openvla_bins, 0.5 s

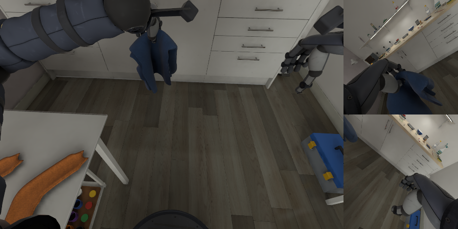R 307 -93 414, 0 62 79, 1 -79 62, 60, tips 15 9 125, 21 84 125, 4 84 125, -13 84 122, -28 87 109. L -55 -219 480, 0 28 96, -1 96 -28, 0, tips 18 -46 121, 31 -58 125, 3 -60 126, -13 -53 122, -27 -54 109. Base. Head 6 52. Camera 532, 0 -62 -79

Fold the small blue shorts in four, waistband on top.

127 128 128 128 127 127 161 128 128 128 128 128 128 128 128 128 128 128 128 128 128 128 127 128 128 128 128 128 0 128 128 128 128 128 128 128 128 128 128 128 128 128 128 128 141 129 162 128 128
